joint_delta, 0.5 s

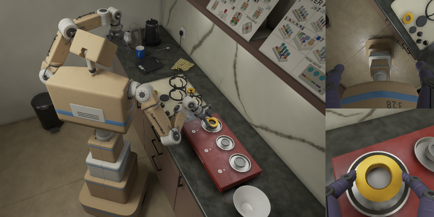R joints -29 35 27 123 48 -89 115, 201 -683 115, 15 -69 -71, -98 -21 0, 75, tips 0 -48 146, 0 44 146. L joints 159 -19 -139 63 -12 88 -58, 347 -14 455, 0 0 -100, 0 -100 0, 126, tips 0 75 146, 0 -74 147. Torso joints 578. Base. Camera -925 -585 1333, 68 14 -72, 23 -97 3

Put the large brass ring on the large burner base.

R504496502497500502494520t500490500i500512500 L500499500499500500500500 B500500500
